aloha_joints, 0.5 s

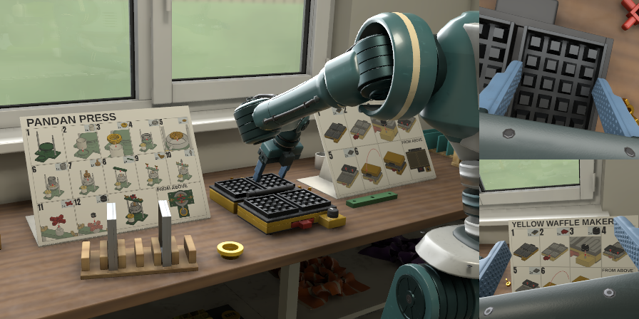R joints 19 76 -23 135 13 -26 -123, 487 -221 393, 89 44 -7, 45 -88 13, 110. L joints 57 32 -71 73 38 -67 -117, 620 241 67, 45 15 -88, 31 -95 -1, 75. Torso joints 470. Base. Camera -841 688 563, 93 -23 -29, -23 -97 3
[0.991, 0.556, -1.238, 1.265, 0.665, -1.178, -2.048, 0.69, 0.332, 1.327, -0.396, 2.365, 0.235, -0.451, -2.145, 1.00, 0.470, 0.000, 0.000, 0.000]

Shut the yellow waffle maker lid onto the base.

[1.104, 0.495, -1.175, 0.898, 0.865, -1.111, -2.389, 0.83, 0.331, 1.330, -0.394, 2.366, 0.235, -0.451, -2.143, 1.00, 0.470, 0.000, 0.000, 0.000]
